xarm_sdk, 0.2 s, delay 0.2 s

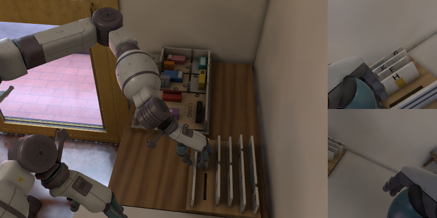R 652 -75 249, 0 -1 -100, 100 -5 0, 119, tips 21 -14 152, 30 130 154, 6 130 155. L 816 297 82, 14 4 -99, -97 -21 -15, 18, tips 22 -39 154, 30 -77 155, 6 -77 154. Base. Camera 947 -425 1042, -23 68 -70, 95 33 0
right.set_servo_cartesian([651.8, -74.9, 249.0, 179.8, 0.3, 87.0])
right.set_gripper_position(850)
right.move_thumb(21.3, -13.5, 151.9)
right.move_index(29.9, 129.6, 153.6)
right.move_middle(5.7, 130.3, 154.5)
left.set_servo_cartesian([815.6, 297.3, 81.5, -171.4, 0.4, -77.9])
left.set_gripper_position(125)
left.move_thumb(21.6, -38.8, 153.5)
left.move_index(30.2, -76.9, 154.8)
left.move_middle(5.5, -76.5, 154.3)
base.move(0.0, 0.0, 0.0)

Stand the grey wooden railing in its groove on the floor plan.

right.set_servo_cartesian([651.2, -74.2, 249.8, 179.7, 0.3, 87.0])
left.set_servo_cartesian([818.7, 292.0, 78.1, -171.2, 0.2, -77.9])
left.move_thumb(21.8, -38.8, 153.6)
left.move_middle(5.5, -76.6, 154.3)
base.move(-0.1, 0.1, 0.0)
